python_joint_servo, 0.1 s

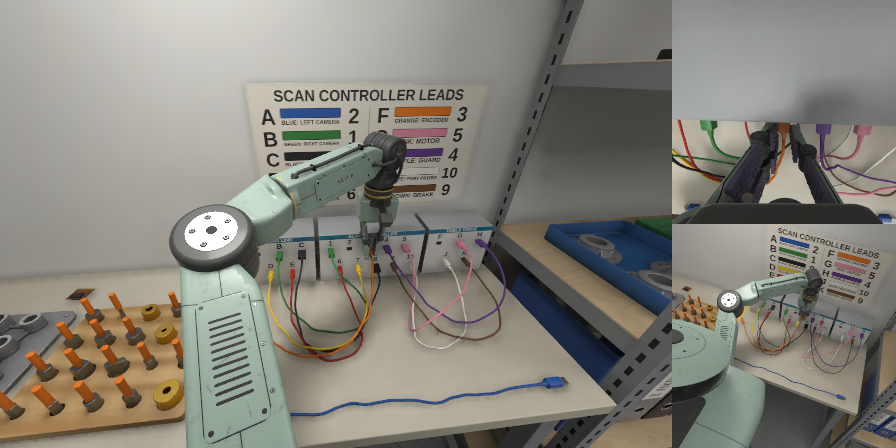R joints -25 112 85 79 -108 -99 -56, 778 -158 109, 4 3 -100, 1 -100 -3, 14. Torso joints 597. Base. Camera 246 -10 490, 86 -10 -49, -11 -99 0
arm.servo_j([-0.437, 1.952, 1.490, 1.373, -1.880, -1.725, -0.981])
arm.gripper.move(0.014)
torso.move(0.597)
base.move(0.000, 0.000, 0.000)

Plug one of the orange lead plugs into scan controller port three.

arm.servo_j([-0.439, 1.951, 1.489, 1.377, -1.880, -1.725, -0.984])
arm.gripper.move(0.025)
